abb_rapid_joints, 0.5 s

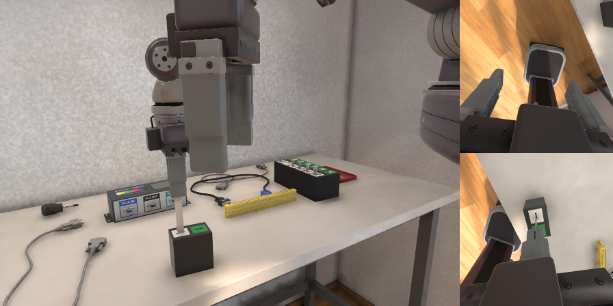R joints -15 53 13 72 0 43 -21, 541 -59 163, 0 0 -100, 59 -81 0, 0. L joints -8 12 16 115 0 37 8, 388 144 292, 0 0 -100, 0 -100 0, 94. Torso joints 857. Base. Camera 314 406 346, 26 -94 -23, -97 -26 -3
T_ROB_R: MoveAbsJ [-15.2,52.7,12.7,71.7,-0.2,42.7,-20.8], vmax, fine, tool0;
T_ROB_R: g_MoveTo 0.0;
T_ROB_L: MoveAbsJ [-7.9,11.7,16.3,114.6,0.0,37.3,8.0], vmax, fine, tool0;
T_ROB_L: g_MoveTo 94.0;
Set_torso [857.4];
Set_base [0.0,0.0,0.0];

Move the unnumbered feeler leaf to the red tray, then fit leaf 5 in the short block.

T_ROB_R: MoveAbsJ [-15.2,53.2,12.9,71.4,-0.2,42.2,-20.8], vmax, fine, tool0;
Set_base [-0.1,-0.1,0.0];
